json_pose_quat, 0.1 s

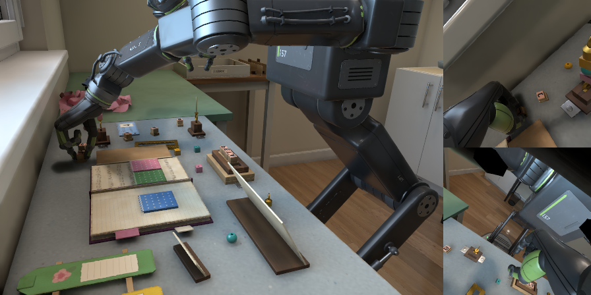R 305 -108 209, 1 1 -100, -100 2 -1, 15, tips 15 26 124, 15 68 125, 6 43 74, -10 40 66, -21 39 59. L 606 -66 21, -1 1 -100, -99 12 1, 4, tips 15 -32 124, 16 -57 125, 6 -44 69, -10 -41 61, -21 -40 55. Base. Camera 556 735 330, -33 -87 -36, -94 34 2
{"right": {"position": [0.305, -0.108, 0.209], "rotation": [0.004, -0.701, 0.713, 0.000], "gripper": 0.015, "thumb": [0.015, 0.026, 0.124], "index": [0.015, 0.068, 0.125], "middle": [0.006, 0.043, 0.074], "ring": [-0.010, 0.040, 0.066], "little": [-0.021, 0.039, 0.059]}, "left": {"position": [0.606, -0.066, 0.021], "rotation": [0.000, -0.663, 0.749, 0.005], "gripper": 0.004, "thumb": [0.015, -0.032, 0.124], "index": [0.016, -0.057, 0.125], "middle": [0.006, -0.044, 0.069], "ring": [-0.010, -0.041, 0.061], "little": [-0.021, -0.040, 0.055]}, "base": [0.000, 0.000, 0.000]}

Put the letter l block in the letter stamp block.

{"right": {"rotation": [0.003, -0.701, 0.713, 0.000], "middle": [0.006, 0.044, 0.074]}, "left": {"position": [0.603, -0.066, 0.033], "gripper": 0.000, "thumb": [0.016, -0.045, 0.120], "index": [0.018, -0.045, 0.121], "middle": [0.006, -0.044, 0.066], "ring": [-0.010, -0.042, 0.058], "little": [-0.021, -0.040, 0.053]}}
